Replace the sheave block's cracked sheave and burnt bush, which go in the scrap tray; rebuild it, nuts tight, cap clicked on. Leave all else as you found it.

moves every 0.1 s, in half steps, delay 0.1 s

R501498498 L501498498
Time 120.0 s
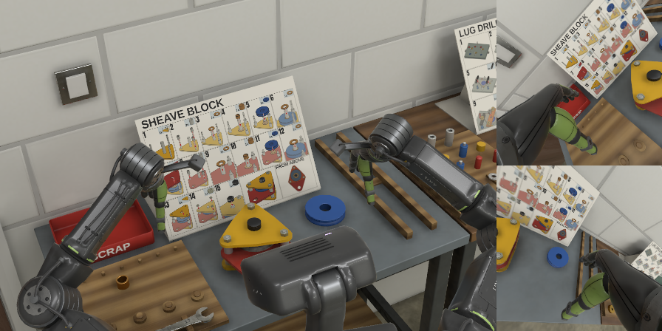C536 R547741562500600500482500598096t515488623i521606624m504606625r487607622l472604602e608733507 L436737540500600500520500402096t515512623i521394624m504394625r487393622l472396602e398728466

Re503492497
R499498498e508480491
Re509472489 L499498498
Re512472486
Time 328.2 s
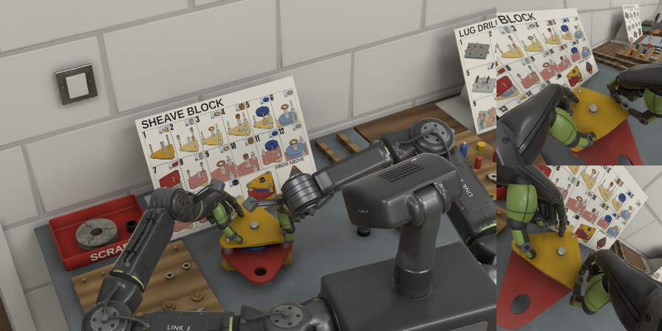C536 R503767553500600501484499599011t518528607i518565608m506543568r490540560l478540554e578713558 L476765557555583498493502400048t520496624i515410624m506456574r490460566l479461559e423744465

R505500503498472499500i499500500m500500504r500500502l501498503 Lt492496500
R519500509498480501500r500500502 Li496501500
R523500514m500500502r500500502l501499503 Lt493496500
R499502517r500500502
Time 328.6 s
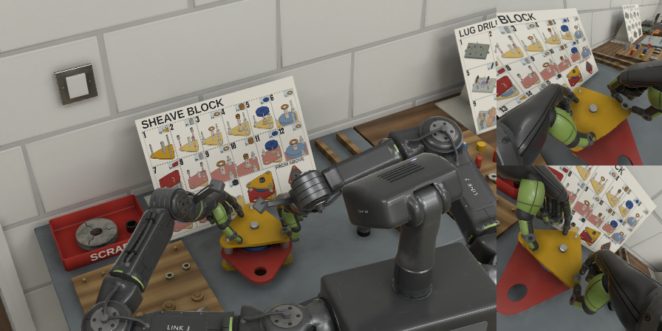C536 R506767554500600500471501596010t518529607i517565608m506543573r490541563l479538557e583714560 L476765557555583498493502400048t520496624i515410624m506456574r490460566l479461559e423744465

R471502513r500500502
R458502492r500500502l500501501 Lt493495500
R465500475t502501499
R499500477 Lt493495500i497502500
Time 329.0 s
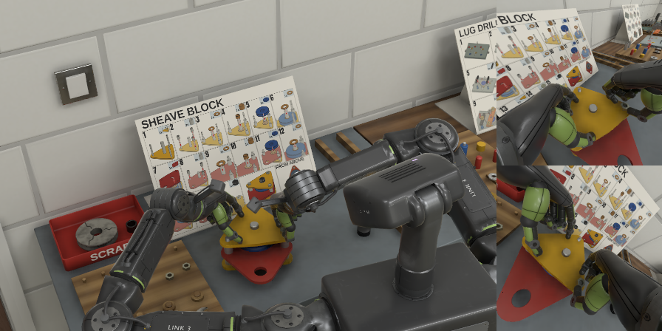C536 R500767552500600499470501596011t517528607i517565608m506543574r490541565l479539559e578714558 L476765557555583498493503400047t520496623i515410624m506456574r490460566l479461559e423744465

R537500491
R550500518 Lt492495500
R540502534 Lt492494500
R501502529i501497498
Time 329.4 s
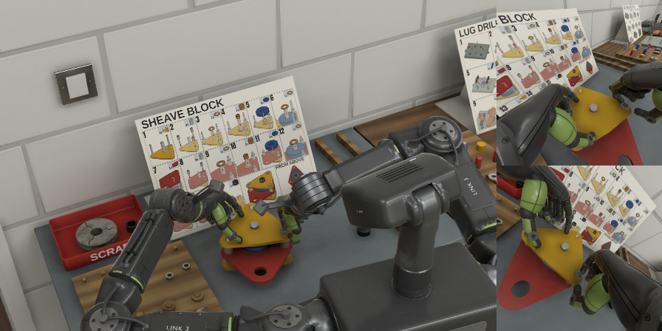C536 R507767553500600499471501596011t517528606i517566609m506543574r490541566l479539559e583714560 L476765557556583498493503400047t521496623i516410624m506456574r490460566l479461559e423744465

R464502517i500499499 Li496503500
R451502492 Lt493493500
R463500476
R500500479
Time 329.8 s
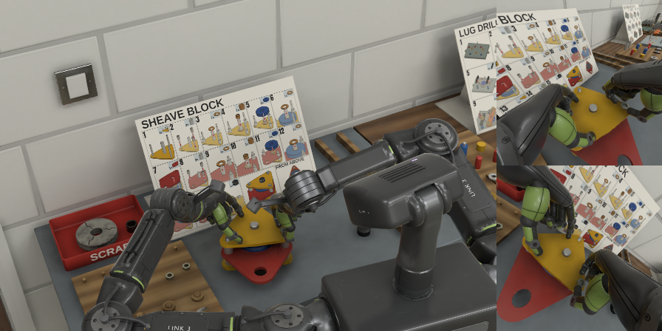C536 R500767552500600499471501596011t517528606i518565607m506543574r490541566l479539559e578714558 L476765557555583498493503400047t521495623i515410624m506456574r490460566l479461559e423744465

R537500491 Lt493493501i496504501
R549498516
R542502533
R501502531 Lt492492500
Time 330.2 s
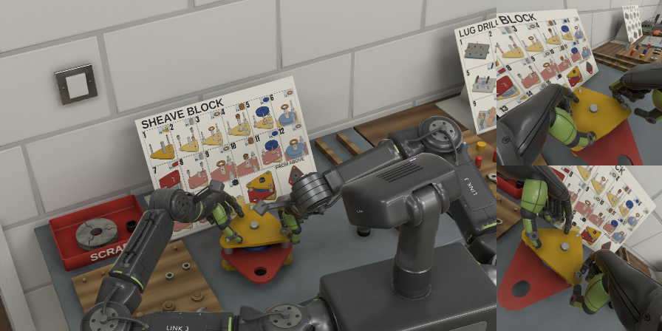C536 R507767553500600500471501596011t517528606i517566608m506543574r490541566l479539559e583714560 L476765557555583499493503400047t521495624i515411625m506456574r490460566l479461559e423744465

R464502517
R449502491 Lt494492500
R463500474
R502500479 L504536501
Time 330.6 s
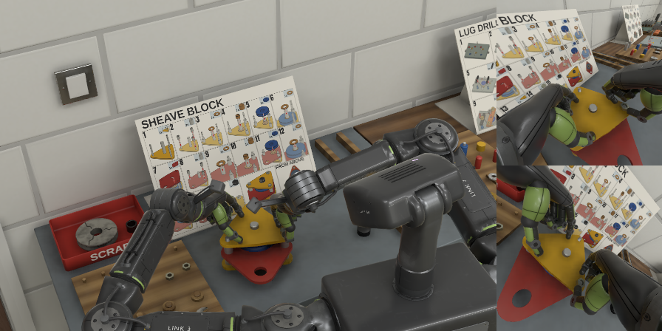C536 R500767552500600499471501596011t517528607i517565608m506543574r490541566l479539559e578714558 L476765557555583499493503400046t521495624i515410625m506456574r490460566l479461559e423744464

R538500493 Li496504499
R550500518 Lt492492500
R542504533 Li496505499
R501502529
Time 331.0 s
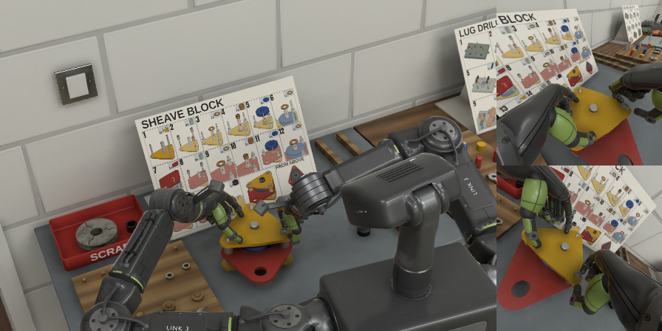C536 R507767553500600499471501596011t517528606i517566608m506543574r490541566l479539559e583714560 L476765557555583498493503400047t521495624i515410624m506456574r490460566l479461559e423744465

R462500518
R449502491 Lt493491500
R463500474
R500500479t503502499
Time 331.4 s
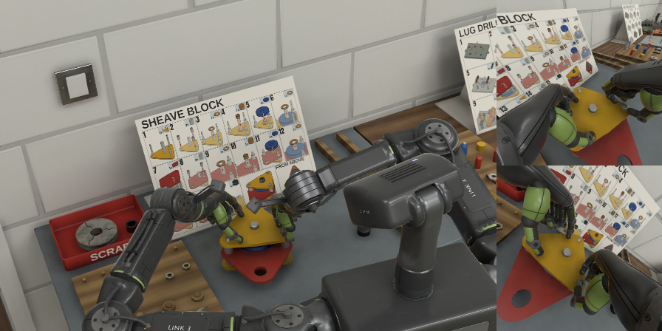C536 R501768553500600499470501596011t516528607i517565608m506543574r490541566l479539559e580714559 L476765557555583498493503400046t521494624i515410623m506456574r490460566l479461559e423744465

R537500491t501500500
R551500516 Li496506501
R542502533
R499502532
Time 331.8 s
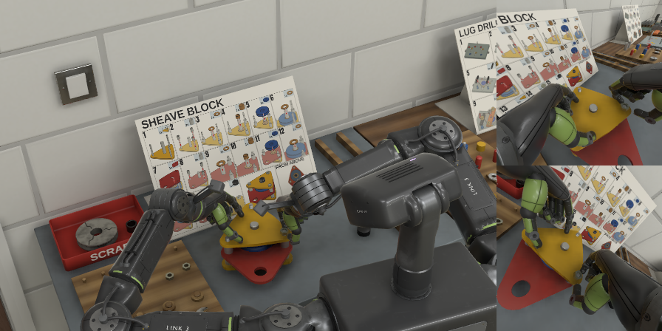C536 R507767553500600500471501596011t518528607i517566608m506543574r490541566l479539559e583714560 L476765557555583499493503400046t521494624i515410624m506456574r490460566l479461559e423744465

R462502518
R451502490
R463500474
R499500477t502502498 Lt493492500
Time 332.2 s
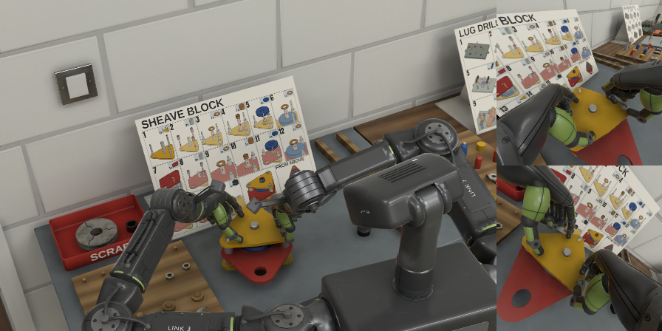C536 R501768553500600499470501596011t517528607i517565608m506543574r490541566l479539559e580715559 L476765557555583499493503400046t521494624i514410624m506456574r490460566l479461559e423744464

R537500491t500501499 Li497506500
R551500518
R542502535
R501502531
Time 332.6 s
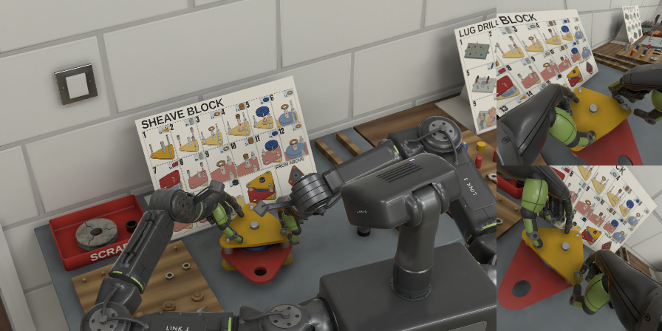C536 R507768553500600500471501596011t518529606i517566608m506543574r490541566l479539559e583714560 L476765557556583499493503400046t521494624i515410624m506456574r490460566l479461559e423744464

R464502517 Li497506500
R451502490
R461500474t503501500
R500500479
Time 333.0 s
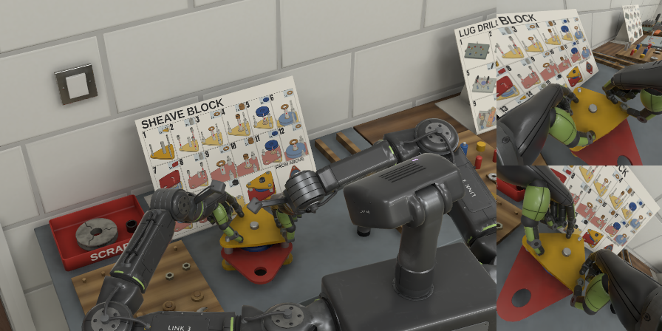C536 R500768552500600499471501596011t517528606i517565608m506543574r490541566l479539559e578714558 L476765557555583499493503400045t521493624i515410624m506456574r490460566l479461559e423744464

R537500491
R549500516
R542502533 Li497507500
R501502531
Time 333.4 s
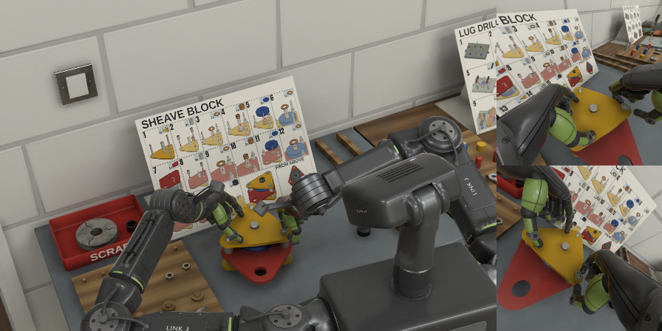C536 R507768553500600499471501596011t518529606i517566608m506543574r490541566l479539559e583714560 L476765557556583499493503400045t522494624i515411624m506456574r490460566l479461559e423744464

R464502517 Lt493492499
R451502490
R463500474
R499500477 Lt493494500
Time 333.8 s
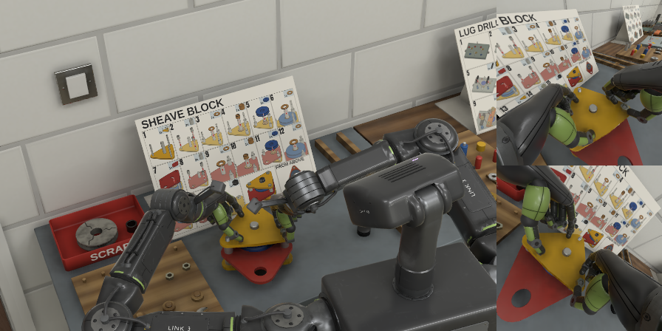C536 R501768553500600499470501596011t517528607i517565608m506543574r490541566l479539559e580715559 L476765557555583499494503400043t521492623i515410624m506456574r490460566l479461559e423745464

R537500491
R549498516
R542502533 L506534498
R501502531 Lt493494500i496507501
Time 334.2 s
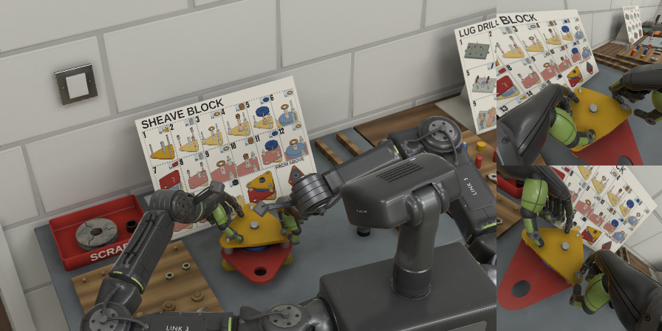C536 R506768553500600499471501596011t518529607i517566608m506543574r490541566l479539559e583714560 L476765557556583499494504400043t522492623i516411624m506456574r490460566l479461559e423745464

R464502517 L504536499
R451500490 Lt496494501
R461500476
R495500491
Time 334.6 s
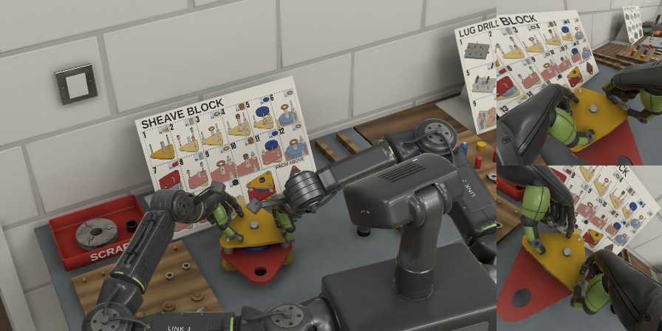C536 R501768553500600499470501596011t517528607i517565608m506543574r490541566l479539559e580715559 L476765557555583500494504400042t522491623i515411624m506456574r490460566l479461559e423745464

R528500508 Lt496496500
R529500512
Lt495497500
Li496506500
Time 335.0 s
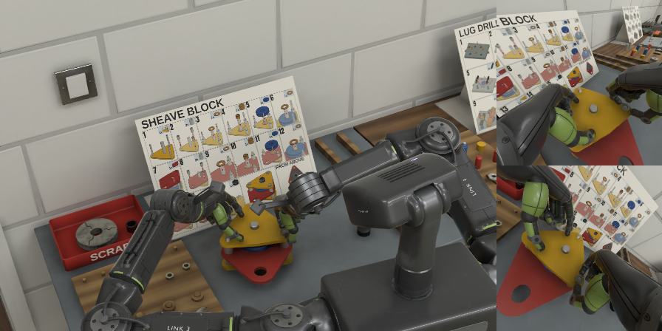C536 R504768553500600499471501596010t518529606i517565608m506543574r490541566l479539559e582714559 L476765557555583500494504400042t522491623i515412624m506456574r490460566l479461559e423745464

R499500502
Li496505500
hold
Lt494497500
Lt494498500
R504500505 Li496504499
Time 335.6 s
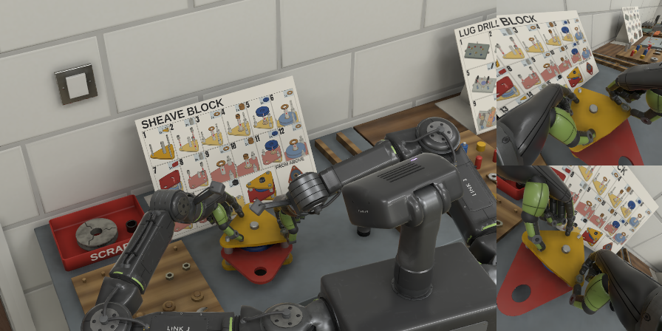C536 R504768553500600499471501596010t518529606i517565608m506543574r490541566l479539559e582714559 L476765557555583500493504400042t522491623i515412624m506456574r490460566l479461559e423745464

R517500509
R523500514
R500500519
R471502513500500500500
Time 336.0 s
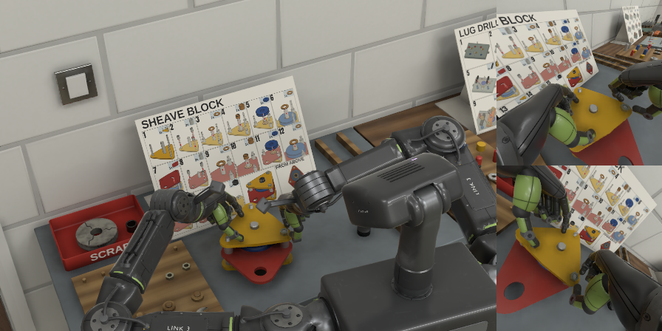C536 R506768555500600499471501596010t518529606i517565608m506543574r490541566l479539559e584714560 L476765557555583499493504400043t522492623i515411623m506456574r490460566l479461559e423745464

R458502492 Lt495498501i496504501
R463500476
R499500477 Lt495499501
R536500489
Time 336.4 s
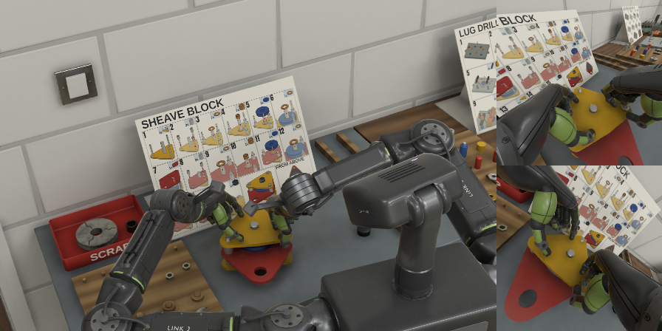C536 R501768551500600500471500596010t518529607i517565608m506543574r490541566l479539559e579714558 L476765557556583500493504400042t523491624i515411624m506456574r490460566l479461559e423745464

R549500516 Lt494501500
R542504533
R501502531 Lt494501500
R464500517 Lt494501500i496503500
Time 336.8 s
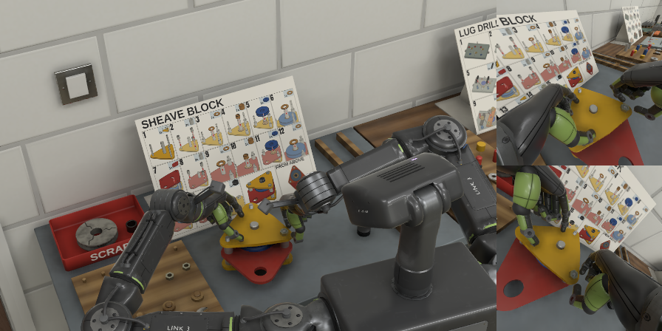C536 R507768555500600500471500596010t518529606i517565608m506543574r490541566l479539559e585714561 L476765557555583500494504400043t522492623i514412624m506456574r490460566l479461559e423745464

R449500491
R460500472 Li496502500
R499502477
R537500491e524502511 Lt494502500
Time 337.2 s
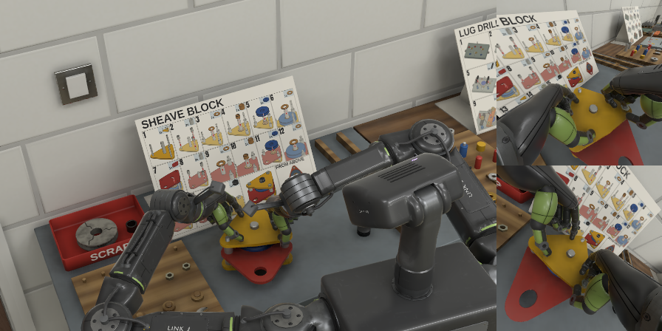C536 R500768551500600500470500596010t518529607i517565608m506543574r490541566l479539559e578714558 L476765557556583500493504400042t523491623i515411624m506456574r490460566l479461559e423745464

R551498516 Lt494502501i496502500
R542502533 Lt494503501
R499502532
R461502516 Li496501500
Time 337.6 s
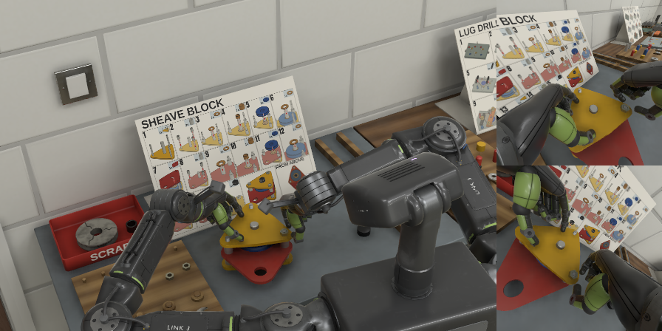C536 R507768555500600499471500596010t518529606i517565608m506543574r490541566l479539559e585715561 L476765557555583500494504400043t522492624i515412624m506456574r490460566l479461559e423744464

R451502490
R463500474 Lt493503500i496500500
R502500479 Lt493504500
R537498491 Lt493505500
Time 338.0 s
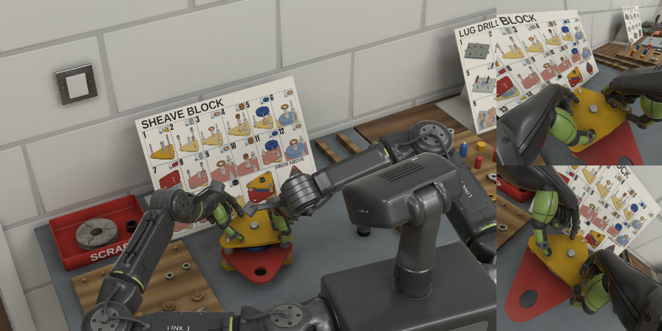C536 R500768551500600500471501596011t518528607i517565608m506543574r490541566l479539559e578715558 L476765557556583500493504400042t523491624i515412624m506456574r490460566l479461559e423744464

R549498516 Li496500500
R541502531 Lt493506500
R501502529 Lt492506499
R461500516 Lt492506499i496499500
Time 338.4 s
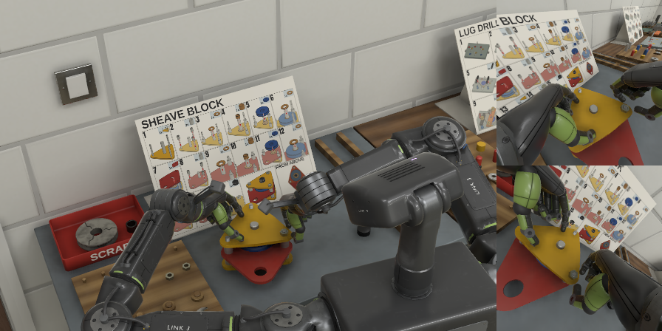C536 R508768554500600500471500596010t518529606i517565608m506543574r490541566l479539559e585715561 L476765557555583500494504400043t522492624i515412624m506456574r490460566l479461559e423744464

R451500490 Lt493507500
R463500474 Lt493507500i496498500
R502502479 Lt493508500
R537500491 Lt493509500i496498500
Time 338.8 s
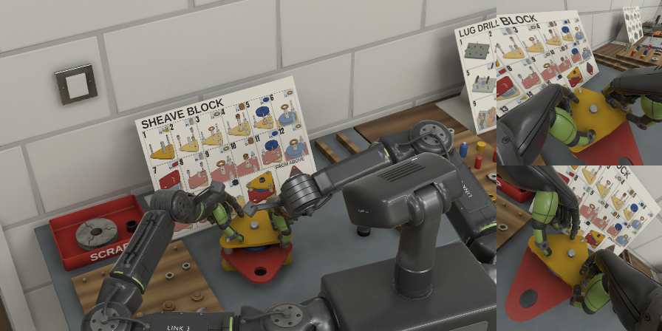C536 R500768551501600500471500596010t518529607i517565608m506543574r490541566l479539559e578715558 L476765557556583500494504400044t523493623i515412624m506456574r490460566l479461559e423744464

R549498516
R541500531 Lt492509499
R501500529 Li495497500
R464502517 Lt492508499
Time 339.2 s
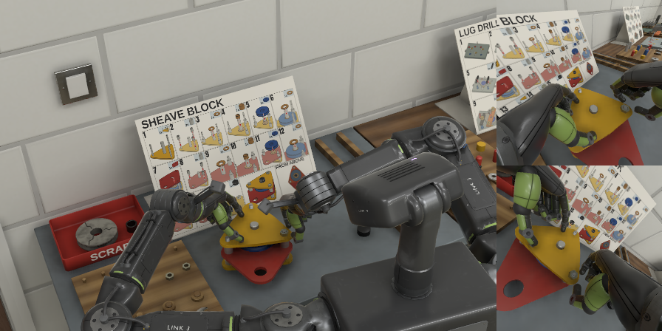C536 R508768554500600500471500596010t518529606i517565608m506543574r490541566l479539559e585715561 L476765557555583500494504400047t522496623i515412624m506456574r490460566l479461559e423744464

R451502492 Lt491506499i496496499
R463500474
R499500477 Lt491505500
R537500491 Lt491504500i496497500
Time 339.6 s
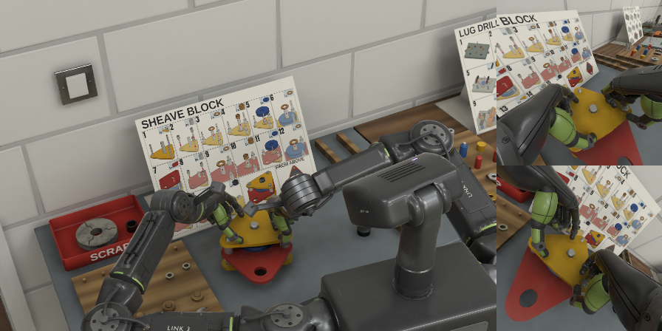C536 R500768551500600500471500596011t518528607i517565608m506543574r490541566l479539559e578715558 L476765557556583500494504400049t522498623i515411624m506456574r490460566l479461559e423744464

R549500516 Lt491503500
R543502533 Lt489502499
R508500519 Li495497500
R473500500 Lt490500500
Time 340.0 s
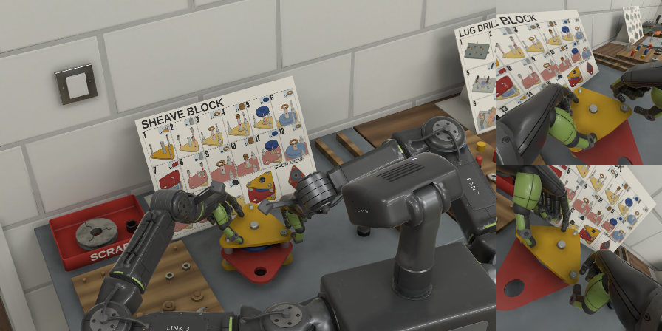C536 R508768554500600500471500596010t518529606i517565608m506543574r490541566l479539559e585715561 L476765557555583500494504400049t521498623i515411624m506456574r490460566l479461559e423744464

R471502494 Lt493499500
Lt494498500i496497500
Lt491498500i496497500
hold
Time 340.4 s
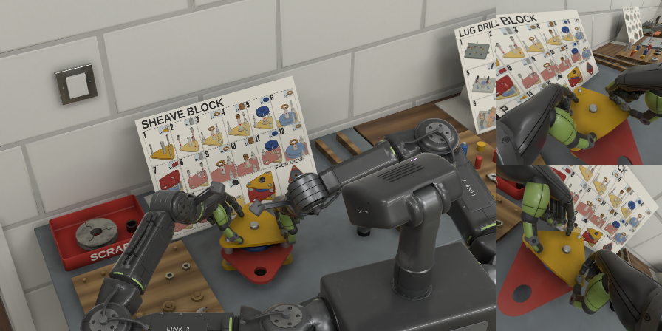C536 R503768553500600500471500596010t518529606i517565608m506543574r490541566l479539559e581715560 L476765557556583500494504400049t522497623i515410624m506456574r490460566l479461559e423744464

Lt491497500
Lt491497500i496498500
Lt491497500
Lt491496500
Li496499500
Lt491496500
R500502506 Li496500500
hold
R500502506 Lt490497500
hold
Li496501500
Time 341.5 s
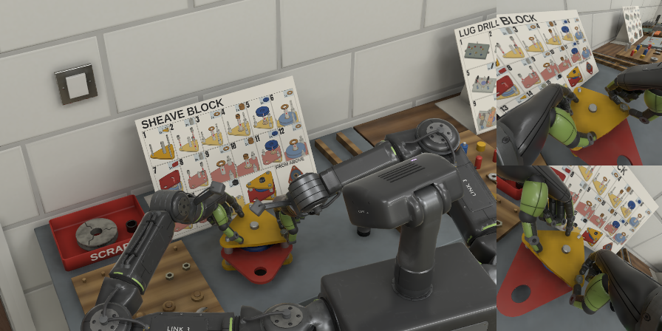C536 R504768553500600500471500596011t518528606i517566608m506543574r490541566l479539559e582715560 L476765557556583500494504400048t522496623i515410624m506456574r490460566l479461559e423744464

Rt500499500i500501500
hold
R499502504 Lt490497501
R498502507500480500500
R498502507500452500500
R500500506500432500500 Lt490498500i497501500
R499500504499426502500
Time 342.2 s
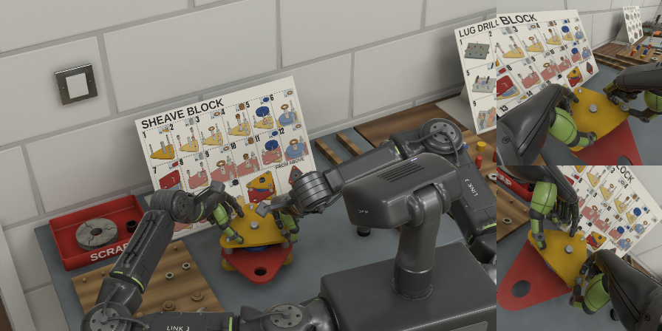C536 R503768553501600500456500590012t518528606i517566608m506543574r490541566l479539559e585716561 L476765557556583499494503400048t522496624i515410624m506456574r490460566l479461559e423744464

R499500504499446502500
R499500504500474500500
hold
hold
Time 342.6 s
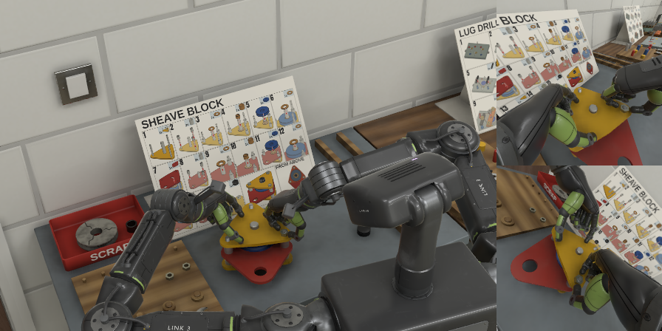C536 R503768554501600500425500566012t518528606i517566608m506543574r490541566l479539559e594720565 L476765557556583500494503400048t522497624i515411624m506456574r490460566l479461559e423744464

hold
L504536499
hold
R501502504
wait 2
R501500504t500501500i500499500
R502500501t500505500i501495500 Li496501499
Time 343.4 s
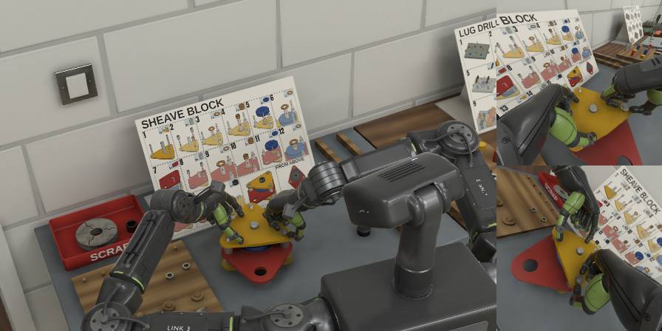C536 R503768553501600500425500566011t518528606i517566608m506543574r490541566l479539559e594720565 L476765557556583500494503400048t522497624i515411624m506456574r490460566l479461559e423744464

hold
R502500501i501495500
R501500502498502501500i499500500 Lt489497499i496501500
R501500502498514501500t500501500
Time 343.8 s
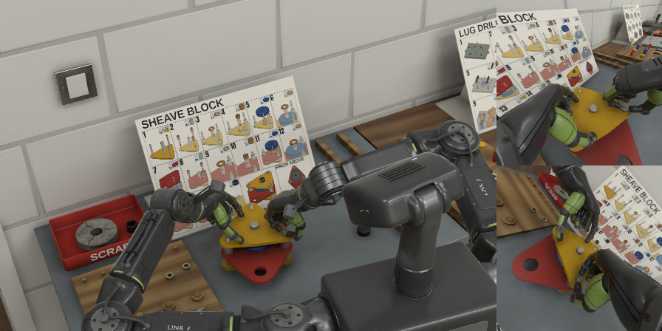C536 R503768553500600500425500566005t518533607i518562608m506543574r490541566l479539559e594720565 L476765557556583499494503400048t522497624i515410623m506456574r490460566l479461559e423744464

R501502502500526500500t500497499i500498499 Li496501501
R501502502502534499500t501505497i502491496m500500498r500500499l500500499 Lt490497500i496502501
R501500502500534500500t501513492i503484491m500500497r500500497l501500497 Lt490498500
R501500502500534500500t502519490i504479487m500500497
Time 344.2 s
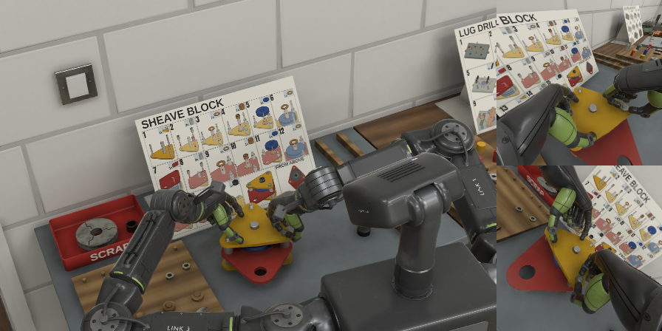C536 R503768553500600501439500579004t518533605i518562608m506544573r490541565l479539559e590718564 L476765557556583500494504400048t522496623i515410624m506456574r490460566l479461559e423744464

R502500501499536498500m500500497r500500497
R502502501499536498500t503519490i505478487m500500497r500500497l501500498
R501502502500534500500i504478486m500500497l500500498
R501502502500534500500m500500497r500500497l500500498
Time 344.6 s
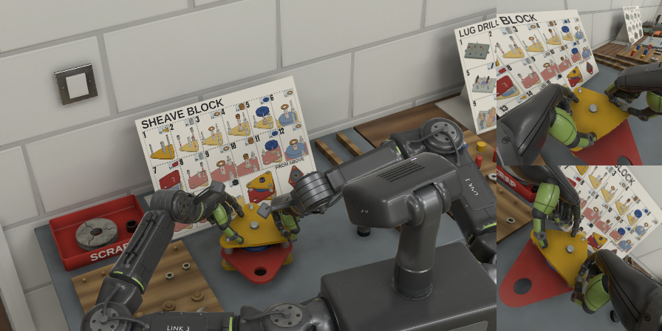C536 R503768553500600501461500592004t518534606i518562609m507544569r490541561l479539556e584716561 L476765557556583500494504400048t522497623i515410624m506456574r490460566l479461559e423744464

R502502501498536499500t502519489m500500497l500500498 Lt490498500
R501502502498536499500m500500497r500501497l500501498
R501504502499536498500 Li496503500
R502504501499536498500m500500497r500501498l500501498
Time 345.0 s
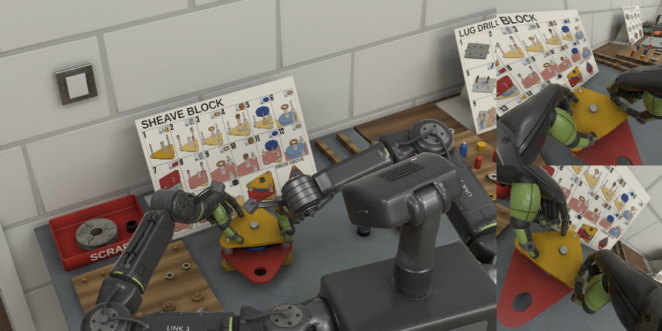C536 R503768553500600500489500599004t517534606i518562609m507544565r490541558l479540553e576714557 L476765557556583500494504400048t522497623i515410624m506456574r490460566l479461559e423744464

R502504501500534500500 Li496503501
R503504503500522500500
Rm500501499r500501499l500501499
hold
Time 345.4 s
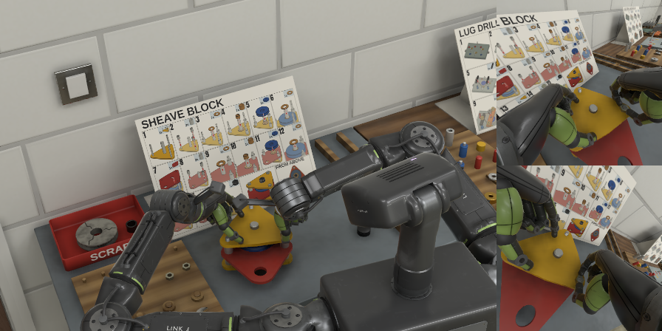C536 R503768553500600501505499600004t515533606i519562609m507544563r490542557l478540552e573714555 L476765557556583500494504400048t522497623i515411625m506456574r490460566l479461559e423744464

hold
R504502501t503510495i502488494 L502498499492502502500t493494496i500509488
Rt500501500i500499500m500499500r500499500l500499500 L496464499493500504500t494488488i501511483
Rt500498500i500502500 L475456493495492510500t497489484i502510485
R504500499t499496501i499505500 L454474481493484519500t501491487i502508493
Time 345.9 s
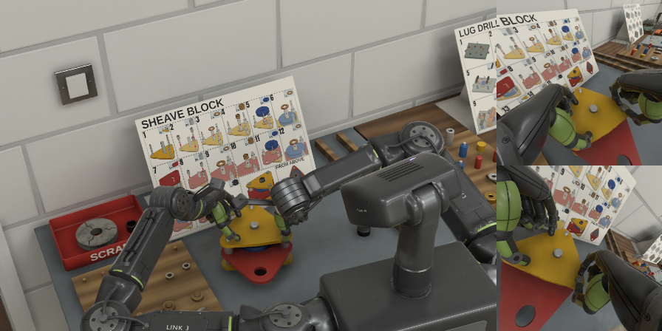C536 R503768553500600500505500600005t515533606i519562609m507544563r490542556l478541551e573714555 L474761557554584498495502400033t516487616i515422611m506456574r490460566l479461559e423743465

R504488499500496500500t499489500i498512499m500500503r500499502l501500501 L441494470492476523500t501490493i501510498
R504474499500492500500t499486501i498515499m500499506r500499504l501499503 L436500469494474527500t501491498i501506500
R504468499500480500500t501490501i498509499m500499507r499501505l501499506 L434502470494474527500t500496500i501505500
R502474499500468500500t502497499i499502499m500500506r500500506e528482504 L434506470494474527500
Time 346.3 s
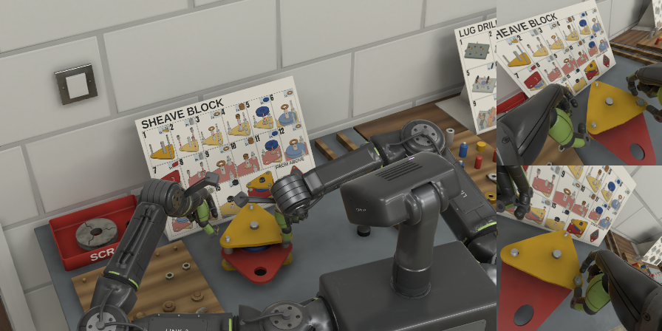C536 R503766553500600500502500600020t515523607i518573608m507543565r490541558l478540552e574712555 L462760552541591502510497401019t517477607i517431608m506456574r490460566l479461559e423741459

R503490503498464501500m500501506e533480505 L439520473494474527500t500501500
R505502503498466501500t501501499r500499503l500500502 L449536476492474530500t501498500
R503508503501474502500r500500502l500500502 L466556483492474528500
R502508501501482502500r500500502 L480568489492474528500t500497499i500504499
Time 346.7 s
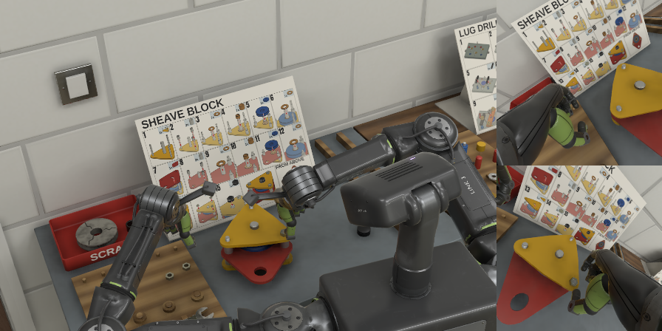C536 R504763553501600500478500598025t517519606i517575607m507543573r490540564l479539557e581709557 L448765546522598503530497405017t517476607i518433608m506456574r490460566l479461559e423741453

R502506499 L494566494493476525500t500491496i501510495m500500497r500499498l500499498
Rl500500501 L501556498496480520500t500499500i500499500m500500501r500500501l500500501
L504538499498488513500m500500501r500500501l500500501
L506520498499494509500
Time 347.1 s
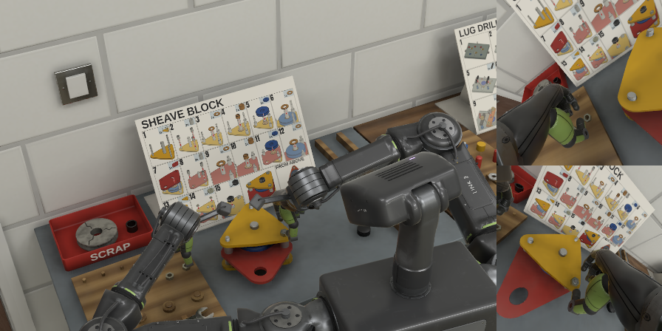C536 R503765554500600500471500596024t517520606i517575607m507544574r490540566l478539559e583711558 L444780545503600500548499412009t517470605i518437606m506457573r490460565l479461559e423744455

L504506499
hold
hold
L504498499
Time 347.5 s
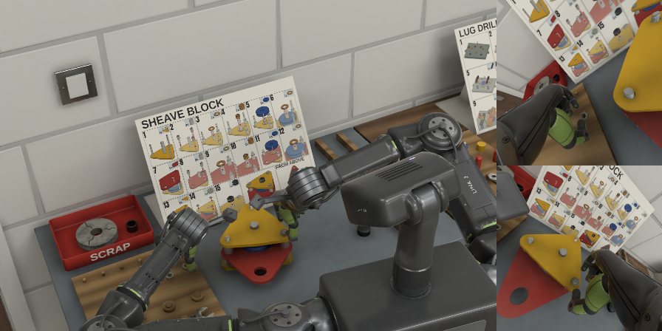C536 R503765554500600500471500596024t517520606i517575607m507544574r490540566l478539560e582711558 L445782545500600500549500413013t517473607i518433608m506456574r490460566l478461560e423744455

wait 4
R503498497
R505496494
R505494494
hold
hold
